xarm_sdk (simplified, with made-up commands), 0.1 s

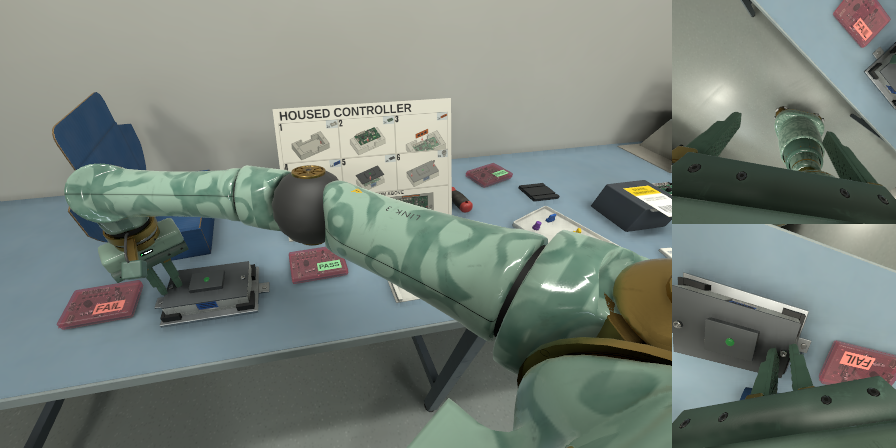R 611 -18 55, 0 -2 -100, -2 100 -2, 16. L 456 242 242, 0 0 -100, 0 -100 0, 110. Base. Head -39 41. Camera 158 -53 496, 58 -47 -66, -63 -78 0
right.set_servo_cartesian([610.6, -17.7, 55.2, -179.0, 0.1, -179.0])
right.set_gripper_position(122)
left.set_servo_cartesian([456.2, 241.9, 242.5, 180.0, 0.0, 0.0])
left.set_gripper_position(850)
base.move(0.0, 0.0, 0.0)
head.move(-39.0, 41.5)

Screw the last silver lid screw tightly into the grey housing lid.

right.set_servo_cartesian([609.7, -17.7, 54.5, -179.2, -0.6, -150.0])
left.set_servo_cartesian([456.1, 241.6, 242.3, 180.0, 0.0, 0.0])
head.move(-38.9, 41.5)
